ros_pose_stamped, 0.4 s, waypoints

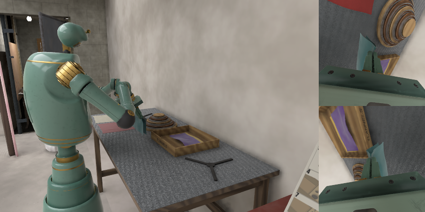R 432 -68 181, 48 0 -88, -88 0 -48, 2. L 432 129 181, 48 1 -88, 88 0 48, 2. Base. Camera 6 -1319 540, 39 89 -22, 91 -41 -1
right_pose: {position: {x: 0.4320, y: -0.0681, z: 0.1810}, orientation: {x: -0.686, y: 0.684, z: -0.177, w: 0.175}}
right_gripper: {position: 0.0023}
left_pose: {position: {x: 0.4318, y: 0.1285, z: 0.1814}, orientation: {x: 0.684, y: 0.687, z: 0.176, w: 0.172}}
left_gripper: {position: 0.0022}
base: {forward: 0.0000, left: 0.0000, turn_left: 0.000}

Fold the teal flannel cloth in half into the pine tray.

right_pose: {position: {x: 0.4573, y: -0.0905, z: 0.1958}, orientation: {x: -0.679, y: 0.671, z: -0.210, w: 0.212}}
right_gripper: {position: 0.0000}
left_pose: {position: {x: 0.4558, y: 0.1058, z: 0.1968}, orientation: {x: 0.669, y: 0.679, z: 0.214, w: 0.211}}
left_gripper: {position: 0.0018}
